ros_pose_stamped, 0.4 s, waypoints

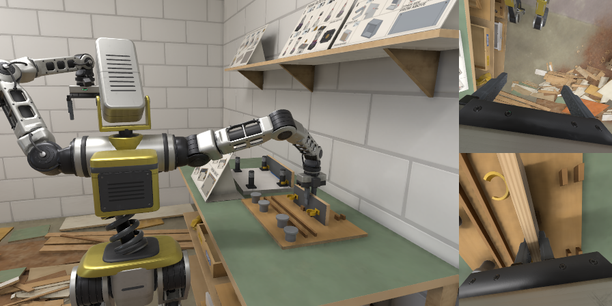R 95 -706 902, -1 0 -100, 0 -100 0, 16. L 373 153 1246, 0 0 -100, 0 100 0, 110. Base. Camera -930 -49 1371, 94 -28 -22, -28 -96 1
right_pose: {position: {x: 0.0948, y: -0.7064, z: 0.9016}, orientation: {x: 1.000, y: -0.002, z: -0.003, w: 0.001}}
right_gripper: {position: 0.0156}
left_pose: {position: {x: 0.3734, y: 0.1531, z: 1.2459}, orientation: {x: -0.001, y: 1.000, z: -0.001, w: 0.000}}
left_gripper: {position: 0.1100}
base: {forward: 0.0000, left: 0.0000, turn_left: 0.000}

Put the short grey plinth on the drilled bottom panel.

right_pose: {position: {x: 0.0948, y: -0.7064, z: 0.9716}, orientation: {x: 1.000, y: -0.002, z: 0.002, w: 0.001}}
right_gripper: {position: 0.0000}
left_pose: {position: {x: 0.3733, y: 0.1528, z: 1.2463}, orientation: {x: -0.001, y: 1.000, z: -0.001, w: 0.000}}
base: {forward: -0.0005, left: 0.0000, turn_left: 0.000}
